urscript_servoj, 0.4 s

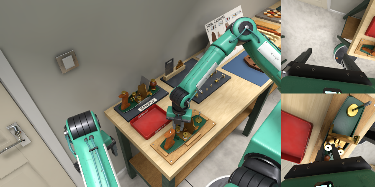R joints 126 -3 -119 100 -54 58 143, 457 112 61, 0 1 -100, -87 -50 -1, 25. L joints 161 73 -139 98 110 -108 20, 463 528 259, 0 0 -100, 0 -100 0, 110. Torso joints 509. Base. Camera 90 627 894, 56 -46 -69, -69 -72 -9
servoj([2.1974, -0.0581, -2.0854, 1.7454, -0.9445, 1.0087, 2.5017]) # right
rq_move(198) # right
servoj([2.8153, 1.2739, -2.4179, 1.7140, 1.9200, -1.8924, 0.3538]) # left
rq_move(0) # left
set_torso([0.509])
set_base([0.000, 0.000, 0.0000])

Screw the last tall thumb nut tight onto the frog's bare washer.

servoj([2.1945, -0.0566, -2.0791, 1.7427, -0.9467, 1.0169, 2.4822]) # right
rq_move(163) # right
set_base([0.000, 0.000, 0.0003])
